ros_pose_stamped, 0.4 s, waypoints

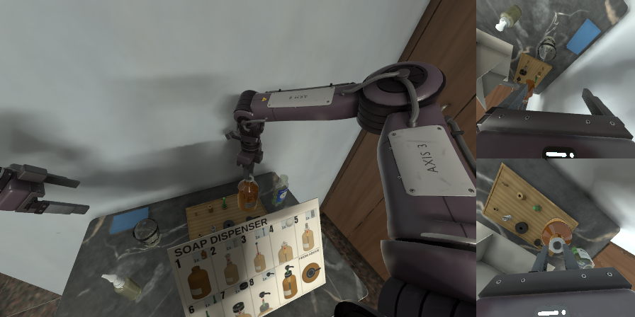R 558 -217 211, 0 0 -100, 67 -74 0, 28. L 530 284 311, 26 -51 -82, 89 46 0, 110. Base. Camera 138 -27 651, 74 -26 -62, -33 -95 0
right_pose: {position: {x: 0.5583, y: -0.2168, z: 0.2105}, orientation: {x: 0.932, y: 0.361, z: 0.000, w: 0.001}}
right_gripper: {position: 0.0279}
left_pose: {position: {x: 0.5302, y: 0.2835, z: 0.3111}, orientation: {x: 0.496, y: 0.815, z: -0.156, w: 0.256}}
left_gripper: {position: 0.1100}
base: {forward: 0.0000, left: 0.0000, turn_left: 0.000}

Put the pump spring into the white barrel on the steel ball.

right_pose: {position: {x: 0.5305, y: -0.1564, z: 0.2047}, orientation: {x: 0.933, y: 0.360, z: 0.000, w: 0.002}}
right_gripper: {position: 0.0309}
left_pose: {position: {x: 0.5295, y: 0.2843, z: 0.3110}, orientation: {x: 0.496, y: 0.815, z: -0.156, w: 0.256}}
base: {forward: -0.0005, left: 0.0005, turn_left: 0.000}
